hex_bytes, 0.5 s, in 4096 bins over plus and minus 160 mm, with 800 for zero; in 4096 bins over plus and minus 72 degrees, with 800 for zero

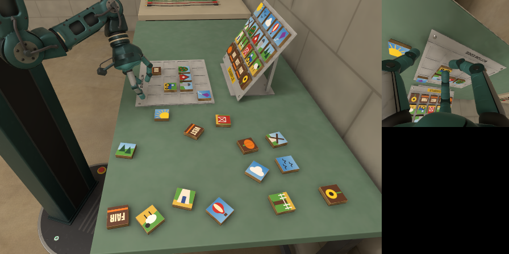R -163 484 731, 28 94 20, -8 -19 98, 50, tips 0 -66 153, 15 8 151, -15 8 151. Base. Camera 1378, 1 69 72, 100 -1 0

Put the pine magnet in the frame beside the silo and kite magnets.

8D41E06D290C8549A6AB2800800800800800800800800800800800800
